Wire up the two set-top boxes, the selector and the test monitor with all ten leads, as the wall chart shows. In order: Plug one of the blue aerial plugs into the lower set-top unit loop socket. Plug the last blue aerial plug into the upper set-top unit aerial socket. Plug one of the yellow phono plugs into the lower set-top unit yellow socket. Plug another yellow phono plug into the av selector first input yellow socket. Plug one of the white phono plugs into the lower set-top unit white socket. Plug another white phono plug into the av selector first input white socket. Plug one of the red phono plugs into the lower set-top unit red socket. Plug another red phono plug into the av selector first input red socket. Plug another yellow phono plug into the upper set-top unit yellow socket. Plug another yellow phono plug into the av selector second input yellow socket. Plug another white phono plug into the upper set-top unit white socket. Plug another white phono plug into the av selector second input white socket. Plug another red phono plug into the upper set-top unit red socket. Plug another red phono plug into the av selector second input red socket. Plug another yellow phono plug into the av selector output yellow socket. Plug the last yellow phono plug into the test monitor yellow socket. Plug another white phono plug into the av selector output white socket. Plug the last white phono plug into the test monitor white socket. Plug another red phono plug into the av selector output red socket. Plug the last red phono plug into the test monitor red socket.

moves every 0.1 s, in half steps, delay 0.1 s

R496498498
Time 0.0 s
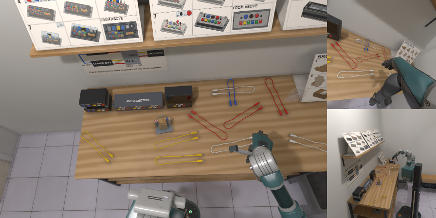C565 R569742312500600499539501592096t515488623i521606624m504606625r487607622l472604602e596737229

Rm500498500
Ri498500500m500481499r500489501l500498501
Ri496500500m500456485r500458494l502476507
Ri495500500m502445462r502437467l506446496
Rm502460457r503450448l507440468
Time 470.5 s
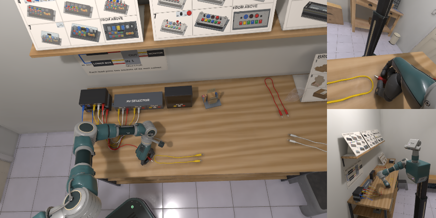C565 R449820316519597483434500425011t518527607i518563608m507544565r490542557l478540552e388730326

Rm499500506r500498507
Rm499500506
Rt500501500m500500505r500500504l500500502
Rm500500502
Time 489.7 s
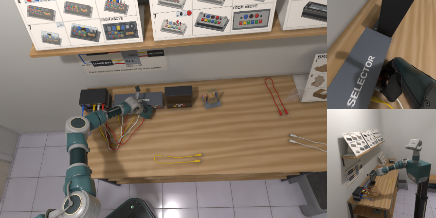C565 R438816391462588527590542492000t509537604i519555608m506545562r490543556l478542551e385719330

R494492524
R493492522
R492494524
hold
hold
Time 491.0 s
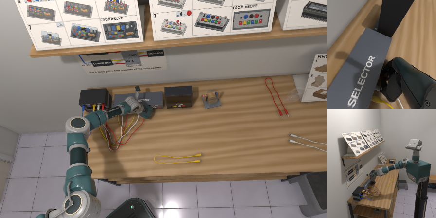C565 R438816391462588527590542492000t509537604i519555608m506545562r490543556l478542551e385719330

R497498524
R497496524
R497494524
R494492524
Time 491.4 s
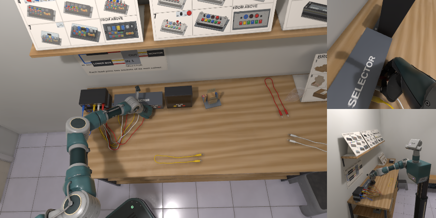C565 R438816392462588527590542492000t508537604i519555608m506545562r490543556l478542551e385719330

R492492524
R492496524
hold
hold
R496496504500498500500t510517490i504481486e500490503
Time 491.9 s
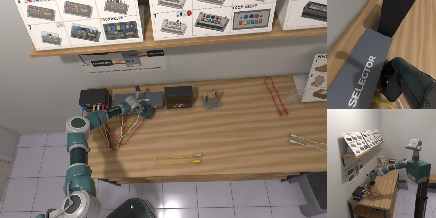C565 R438816392462588527590542492000t508537604i519555608m506545562r490543556l478542551e385719330

R499498487500500500500t505508496i502490495e493484501
R499498487t499500500i500499500
R499498490t498499499i499501500
Rt499498499i500501499
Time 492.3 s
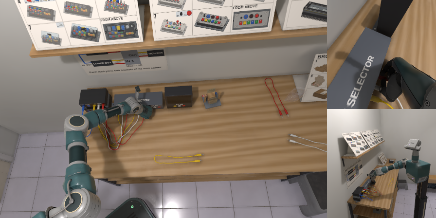C565 R438816391462588527590542491000t509536605i519556609m506545562r490543556l478542551e383716330

Rt500498499i500502499
Rt499497500i499503500
Rt503492502i498509499m500499505r500498503l500498504
R502490493t507491503i499507500m500498507r500499503l500499503
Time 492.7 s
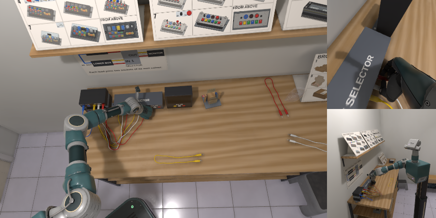C565 R438816390462588527590542491005t508533604i518560608m506545563r490543556l478542551e383716330

R506482492t508496502m500499508r500498507l501498505
R511470482t505501500m500500506r500500504l501500503
R513464470503496500500m500500504r500500504l500500503
R513458448504492499500t501502500m500500503r500500502l500500502
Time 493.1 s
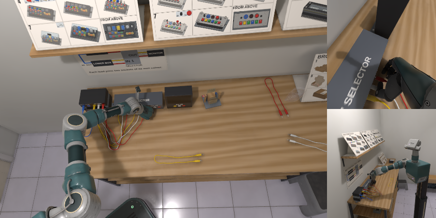C565 R440812387462588527590542492012t516527606i517566608m506544572r490541563l478540556e381712330

R511460434504488499500t501501500r500500502
R506466438503490500500i500499500l501500501
R505476452503492500500r500499501l501500501e497474503
R504486475r500499501e503488503
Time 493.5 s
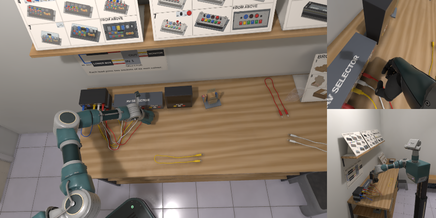C565 R441804375460588526591542499011t517529606i517565608m506543574r490541565l479540558e377703330

R502496490500498500500r500499501l500499501
hold
hold
hold
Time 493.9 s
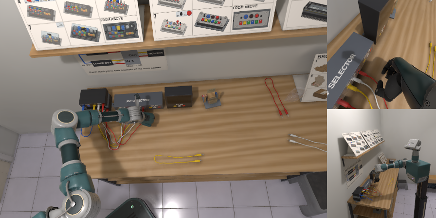C565 R442804374460588526591542501010t517529606i517565608m506543574r490540566l479539559e377703330

hold
R497506511
R494516527499500501500
R492528542496498501500
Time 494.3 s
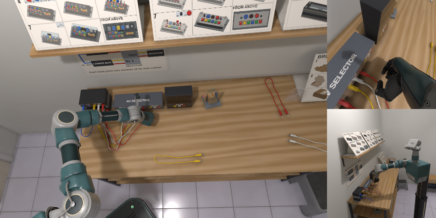C565 R441805377459588526591542501010t517529606i517565608m506543574r490540566l478539559e378705330

R492536548
R489534539
R486528523500500500500
R488522511
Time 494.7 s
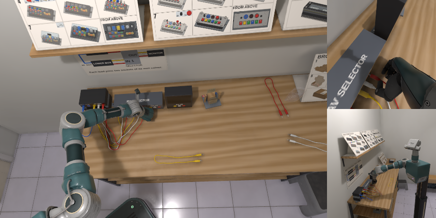C565 R439813386459588524591542501010t517529606i517565608m506543574r490540566l478539559e382712331

R490516504
R494512500
R496506501
R499502499
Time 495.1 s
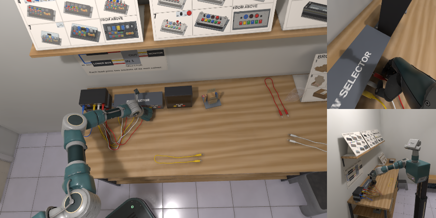C565 R438816387459588524591542501010t517529606i517565608m506543574r490540566l478539559e383714330

hold
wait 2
Rt500503500i500497500
R500500497t500505500i501495500
Ri501495500
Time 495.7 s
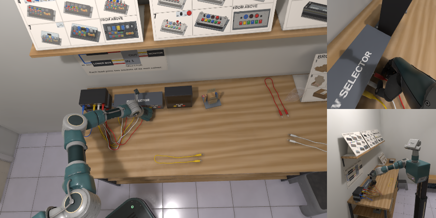C565 R438816387459588524591542501008t518530606i518564608m506543574r490540566l478539559e383715330

Ri501495500
Rt500502500i500495500
Ri500495500
Rt500501499i500496498
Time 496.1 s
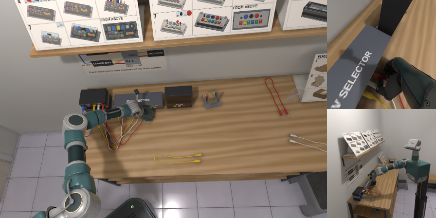C565 R438816387459588524591542501002t517534607i518558609m506543574r490540566l478539559e383715330

Rt501510494i502490493m500500498r500501498l500501498
Rt502518489i504483488m500500497r500500497l501500497
Rt503520488i504482487m500500497r500500497l501501497
Ri504481487m500500497r500500497l501501497
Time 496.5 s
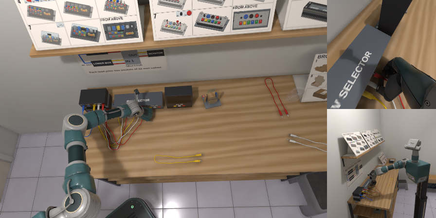C565 R438816387459588524591542501000t518535605i519555607m507543572r490540564l479539557e383715330

Rt503520488m500500497r500500497
Rm500500497r500500497l500500498
Rm500500497r500500497l500500498
hold
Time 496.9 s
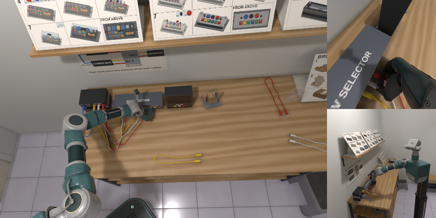C565 R438816387459588524591542501000t518536605i519555607m507544568r490540560l479540554e383715330

Rm500500497r500501497l500501498
R500498500
R500496506
R499494514m500501498r500501499l500501499
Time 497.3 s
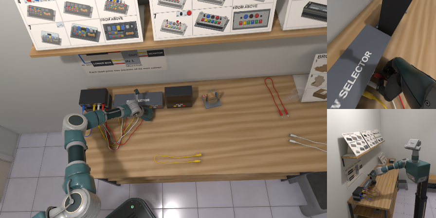C565 R438816387459588524591542501000t518536605i519556607m507544565r490541557l478541552e383715330

R498494518500500500500
R497494521
R496494522i504480486m500501499r499501499
R497494524
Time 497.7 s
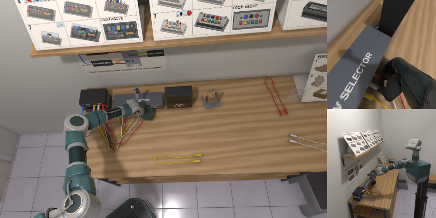C565 R438816388459588523591542500000t515536605i519556608m507545563r490542556l478542551e384716330

hold
hold
R496494520
hold
hold
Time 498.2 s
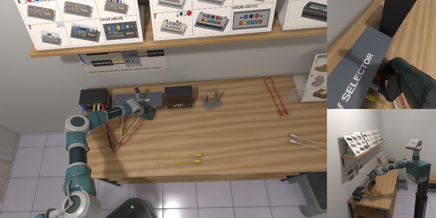C565 R438816389459588523591542500000t513536605i519556608m507545562r490542556l478542551e385717330

R493494517
R491494516e503494503
R489494518
R490494522
hold
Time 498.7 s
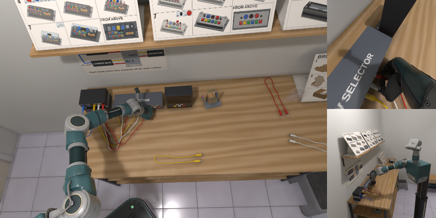C565 R438816389459588524591542500000t513537605i519556608m507545562r490542556l478542551e385716330

R492494524
hold
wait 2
R489494521
R488492519
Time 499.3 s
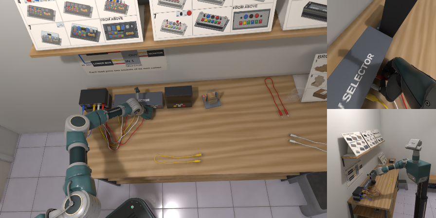C565 R438816389459588524591542500000t512537605i519556608m507545562r490542556l478542551e385716330

R486492520
R485494522
R486496523
R486498523
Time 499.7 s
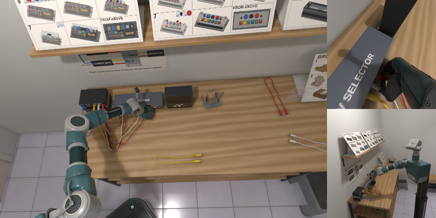C565 R438816389459588524591542499000t512537605i519556608m507545562r490542556l478542551e385716330

R487498522
R490500522
R493498522
R494496524
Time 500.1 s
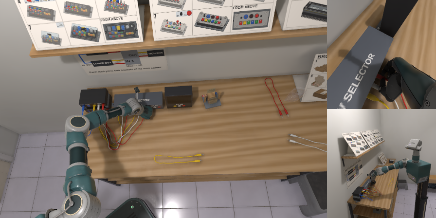C565 R438816390459588524591542500000t512537604i519556608m507545562r490542556l478542551e385717330

R493494522
R490492522
hold
R489496521
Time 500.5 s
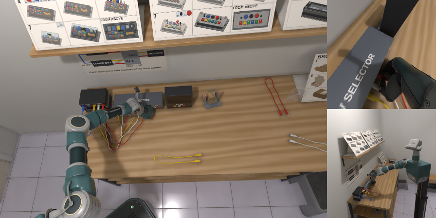C565 R438816390459588524591542500000t512537605i519556608m507545562r490542556l478542551e385716330

hold
hold
R494498503t504510495i502489494
R498498491500500500500t499500500i500499500
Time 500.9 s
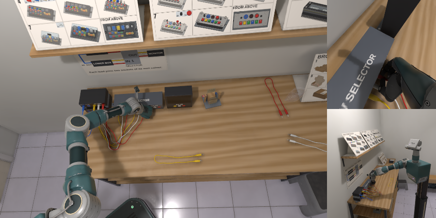C565 R438816390459588524591542500000t513536605i519556608m507545562r490542556l478542551e385716330

R499498490t499499500i500501500
Rt500498500i500501500
Rt500498499i500501499
Rt500497500i500502500
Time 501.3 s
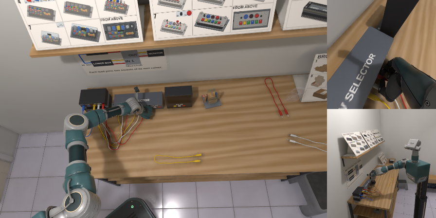C565 R438816390459588524591542499002t513534605i519558608m507545562r490542556l478542551e383715330

Rt501493501i499508500m500499504r500500503l501498502
R499496496t503493502m500498507r500499504l500499503
R502490496t504497501i499505500m500498507r500498507l501498505
R506484492t503501500m500499507l500499504
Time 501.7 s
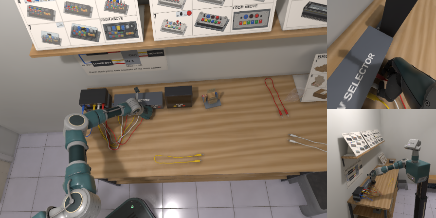C565 R438816389459588524591542499012t515527606i518565608m507544568r490542559l478541554e383715330

R511472482t502502500i500499500r500500504
R514464468503500500500m500501503r500500502l500500502e494464505
R513458451r500500502e487454504
R511460437503500500500m500500501l501500502e486456502
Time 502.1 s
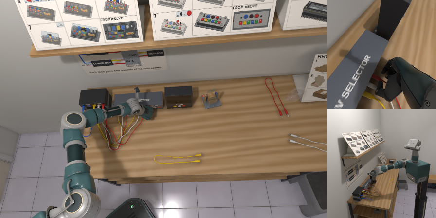C565 R440810385459588525591542500010t517529606i518565608m507543573r490541564l478540558e381708331

R508466440r500500502
R504476453503500500500
R503486473
hold
